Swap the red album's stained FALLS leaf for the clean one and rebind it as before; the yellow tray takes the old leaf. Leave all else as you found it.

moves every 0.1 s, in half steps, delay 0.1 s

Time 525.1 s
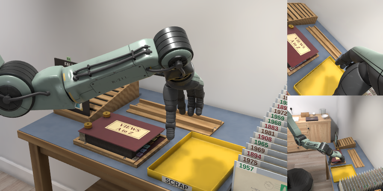C524 R525627483500600500532500595115t519487648i527625649m505626650r484626645e437590449

hold
R499500502
R498500503 B500500499
B500500498
R500498503 B500500497
R499500504 B500500496
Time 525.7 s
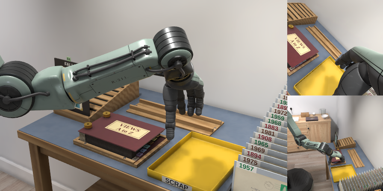C524 R525627483500600500533500595115t519487648i527625649m505626650r484626645e436590449

R498500506500498500500 B500500495
R497500508 B500500494
R496498509500498500500 B500500493
R495500514500498500500 B500500493
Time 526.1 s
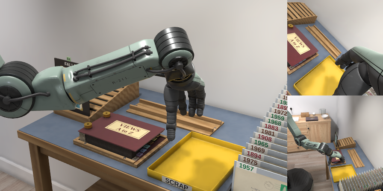C524 R525627482500600500533500594115t519487648i527625649m505626650r484626645e437590449

R494500515500498500500 B500500492
R493500517500496500500 B500500491
R495500518 B500500490
R493500522500496500500 B500500489
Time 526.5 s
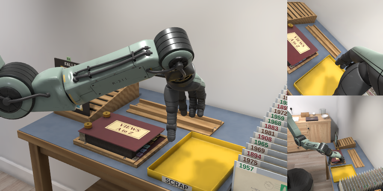C524 R526627481500600500533500594115t519487648i527625649m505626650r484626645e437591448

R492500523500496500500 B500500488
R491500525500496500500 B500500488
R490500527500496500500 B500500487
R491500530500496500500 B500500486
